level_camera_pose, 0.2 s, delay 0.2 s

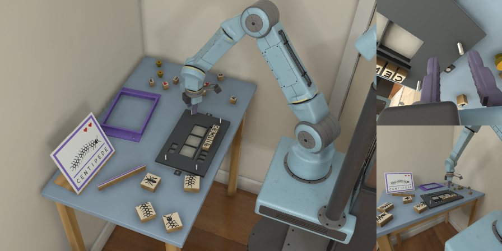R 22 1262 1308, 0 100 -1, -48 1 88, 33. Base. Camera 1331, 0 72 70, 100 0 0
R505816577500600499452501588033 B500500500

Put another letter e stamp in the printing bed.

R495816606500600500501500600033
